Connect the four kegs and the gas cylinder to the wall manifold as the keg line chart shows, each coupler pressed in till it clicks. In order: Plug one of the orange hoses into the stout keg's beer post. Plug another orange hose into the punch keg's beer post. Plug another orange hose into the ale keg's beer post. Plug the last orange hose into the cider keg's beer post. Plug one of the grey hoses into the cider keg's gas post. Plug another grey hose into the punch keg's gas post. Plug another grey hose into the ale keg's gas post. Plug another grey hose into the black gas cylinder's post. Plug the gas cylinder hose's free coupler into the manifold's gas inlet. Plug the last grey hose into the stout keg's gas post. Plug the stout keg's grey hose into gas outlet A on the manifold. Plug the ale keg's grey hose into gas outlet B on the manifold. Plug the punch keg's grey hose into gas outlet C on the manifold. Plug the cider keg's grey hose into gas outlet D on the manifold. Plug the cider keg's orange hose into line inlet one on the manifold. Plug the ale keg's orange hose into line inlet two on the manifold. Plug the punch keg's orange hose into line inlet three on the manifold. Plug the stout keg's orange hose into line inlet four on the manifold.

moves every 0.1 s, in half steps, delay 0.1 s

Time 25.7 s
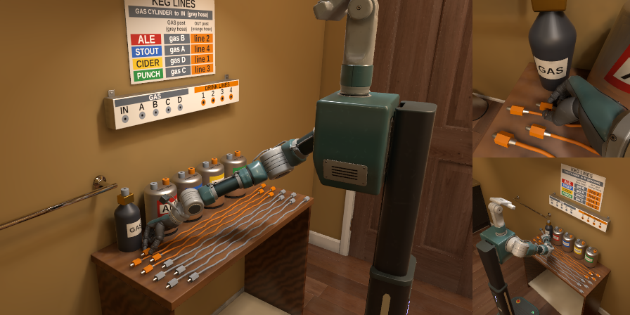C519 R422676528469579448424512564008t516529625i516561626m506544574r490540566l479539560e533608556

Rt505545477i508460476m500500497r500500497
Rm500500497r500500497l501500497
Rm500500497r500500497
Rm500500497r500500497l501501498
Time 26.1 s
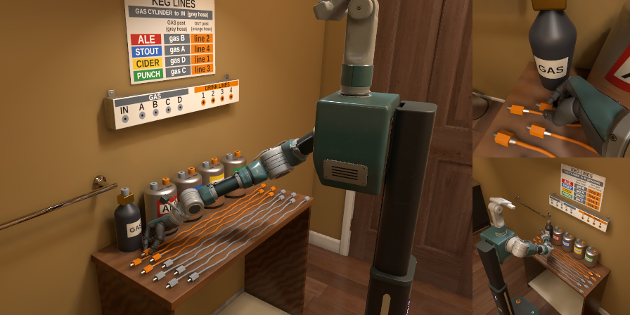C519 R422677528469579447424512563005t516530625i516557625m506544571r490540563l479539557e532608556

R501504496m500500497r500500497l500500498
R503498497
R504488495i508462477m500500497r500501497l500500498
R506474496502500501500e505490519
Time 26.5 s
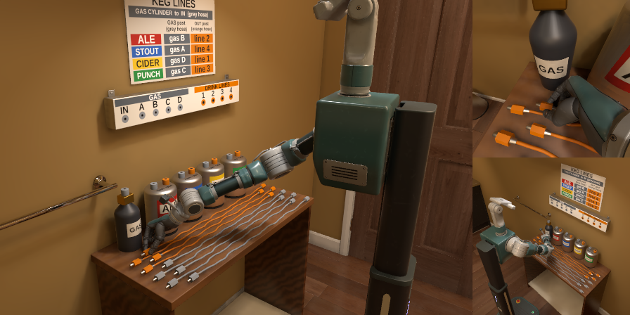C519 R422676528469579447424512563005t516531625i516557625m507544568r490540560l479539554e533608556

R509454493504498501500t505538482i507467482m500500497r500501498l500501498
R514438491508494501500t504530488i505474488m500500497r500501498l500501498
R520428488515490500500t504523492i503481492
R524422488520486499500t505527490i505477490m500501498r499501499l500501499
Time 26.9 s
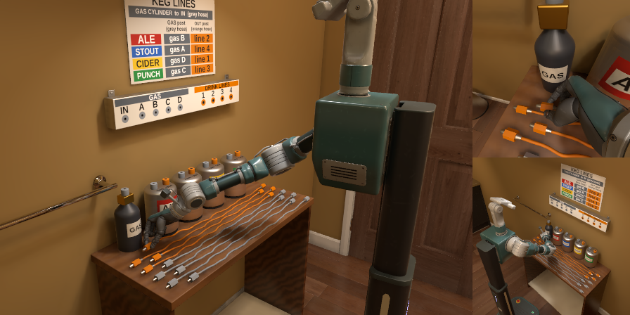C519 R424669527470581449423510563005t513531624i516558625m507544564r491541557l479540552e535606562

R530420484524484499500t505531487i505472487r499502499e504462545
R533416483526482500500t506536485i506469484l500501500
R534414485528480500500t507539482i507466481
R533416487530478499500t508542479i507463478
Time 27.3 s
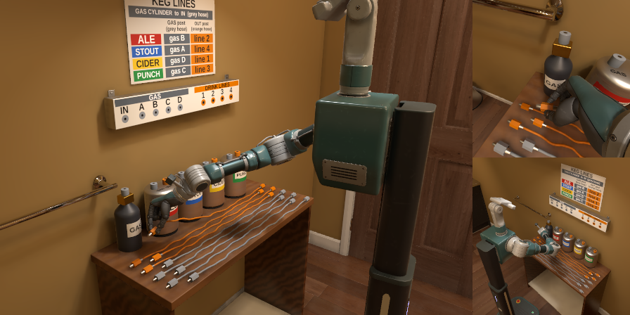C519 R430653526474588460417501555005t512531624i517558625m507545562r490543556l478541551e536599571

R533416494530478499500t509543477i508461475e493444534
R531416497530480499500i508461476
R528416507530480499500t512543478
R525416512530478499500
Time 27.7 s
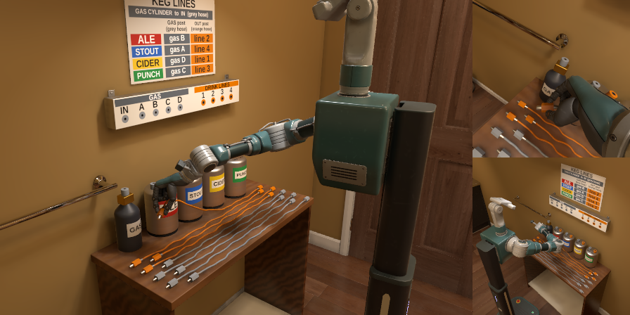C519 R437635525478595476410490542004t509532624i517557625m507545562r490543556l478542551e536589578

R524416520530480499500e501434530
R523416522529480498500e502430529
R523418524529480498500
R525420525530480499500
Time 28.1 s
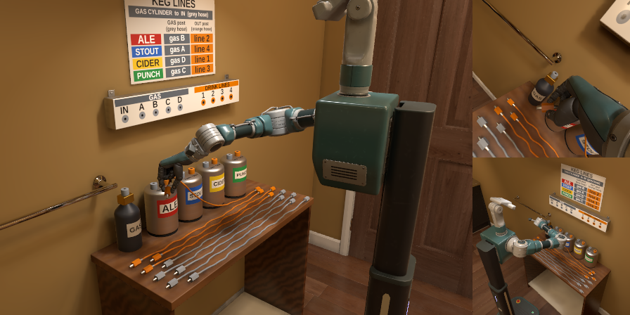C519 R442619530480598494405482526004t509532624i517558625m507545562r490543556l478542551e537576584

R527428530530480499500t514540480i508463478
R528438537530480499500t513533486i505470485r500501499l500500499
R531454547530480499500t513526491i504477490m500501499
R534468554530480499500t511523492i503481492e545462533
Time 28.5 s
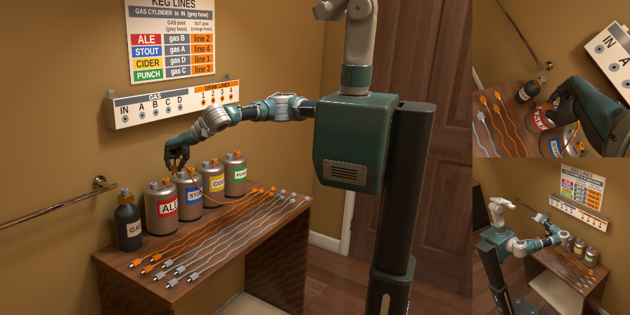C519 R447604538480597512403479508005t511532624i516558625m507545562r490543555l478542551e540565590

R538484562529480498500t507523492e555470535
R539492569528480500500t501523492m500499501r500500501l501500501e562478533
R542500573530480501500e572486535
R541500575530480499500e572488531
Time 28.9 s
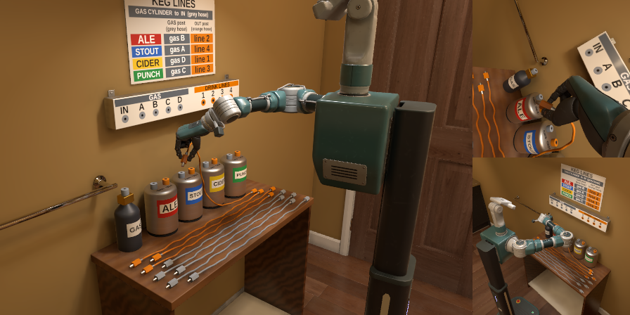C519 R454600552477593529403479489006t519531625i516558625m507546562r490544555l478542550e551559597

R538504573530482499500t499523492e568492525
R531506575530482499500e568492523
R524514574530480499500e564494519
R515518575530480499500
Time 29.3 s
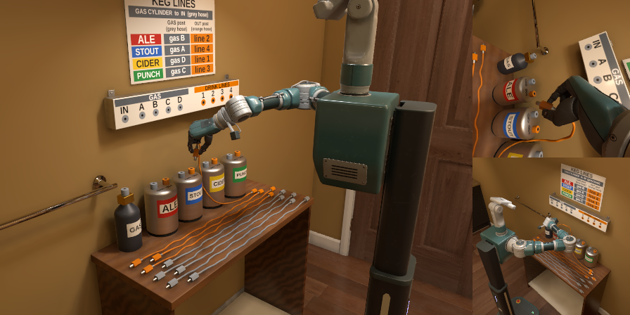C519 R462600568472585545405483472006t517530625i516558625m507545562r490544556l478542551e565556602

R503526574528480500500
R494532575528480500500t500523492i504480492
R487538572528482500500t500525491i504478490
R481538565528484500500t501529489i503473488
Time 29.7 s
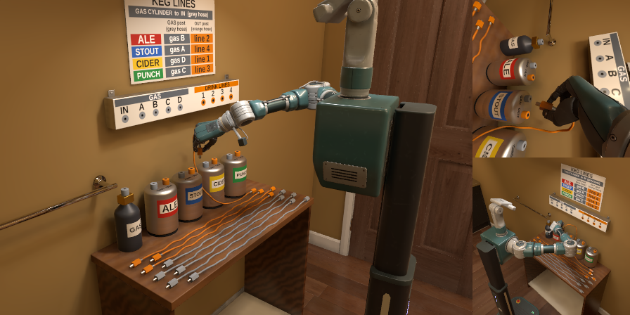C519 R463605585464574557411491456006t516531625i518558626m507545562r490544556l478542551e574557604

R475538557522486500500t505527490i500475488
R474536550517490500500t509528490i503474488e488506497
R473528536510494502500t510527490i503475488
R476524523506496500500t509522493i502480492
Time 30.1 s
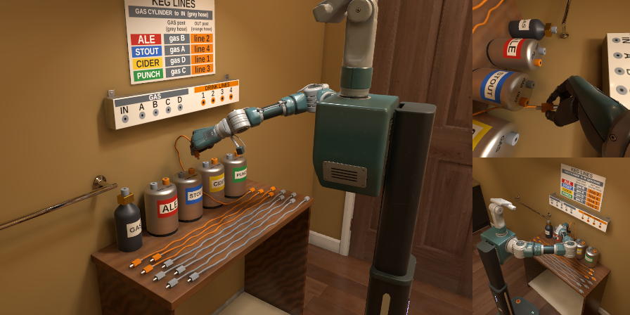C519 R457612598458565564416499446005t510531624i517557625m507545562r490544556l478542551e574559604

R484518513t508523492
R491508507
R496502500t504523492
hold
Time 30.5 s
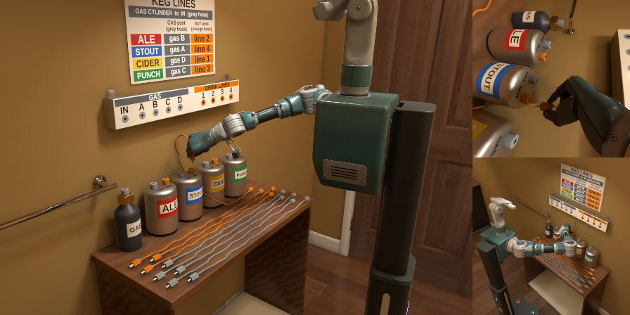C519 R453616602457563565417500445006t515531625i516558626m507545562r490544556l478542551e570560603

hold
hold
R501502496499500504500
R500508496498500506500
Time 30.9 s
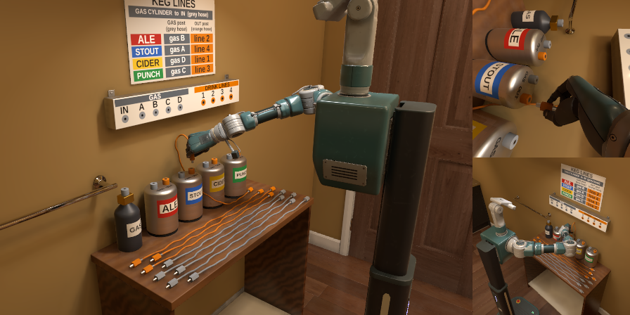C519 R453616602457563565417500445006t514531625i516558626m507545562r490544556l478542551e570561603

R500514496499500508500
R498516493498500510500
R500514494496500509500
R500508494497500507500t502523492i504479491
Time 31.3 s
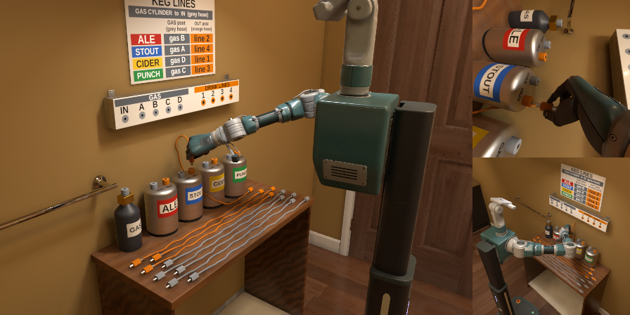C519 R453619602454561564417495445006t514531625i516558626m507545562r490544556l478542551e572565603

R501504496
hold
hold
hold
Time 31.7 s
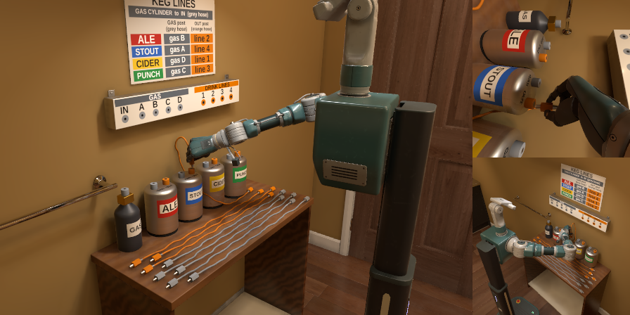C519 R453621601452561563417491445005t512531624i519558626m507545562r490544556l478542551e573568603

Rt506522493
hold
R501498498496500505500
R501498498492500510500t507523492
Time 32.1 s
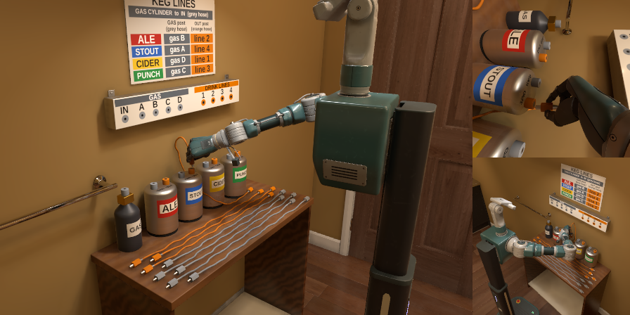C519 R453621601452561563417491445005t512531624i519558626m507545562r490544556l478542551e573568603

R503498499487500516500
R503498499484500519500
R503500499484500518500t507525491i501478490
R501498498490500515500t507523492i501480491
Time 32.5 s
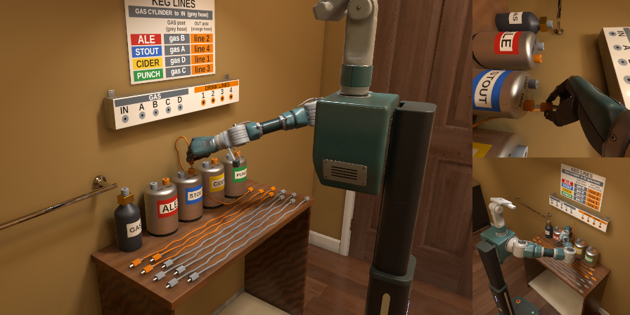C519 R453620601446561558418478446005t512531625i519558626m507545562r490544556l478542551e577573602

R501498498494500509500
Rt508523492
hold
hold
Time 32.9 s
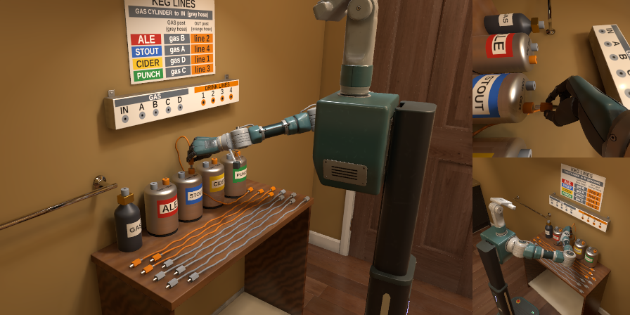C519 R453620601442560555420470448005t513531625i520557626m507545562r490544556l478542551e579578601

hold
hold
hold
hold
